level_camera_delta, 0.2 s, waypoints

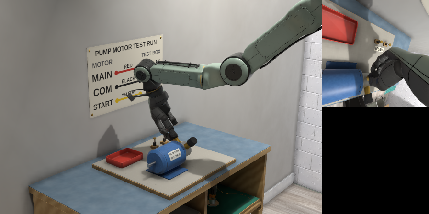R 42 632 1641, 53 71 -46, -6 58 81, 19, tips 21 34 148, 31 72 150, 7 72 149, -13 48 75. Base. Camera 751, 0 30 95, 100 0 0

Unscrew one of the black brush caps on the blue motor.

R499501500489486509485t502526491i497486495m500489495r500500497 B500500500
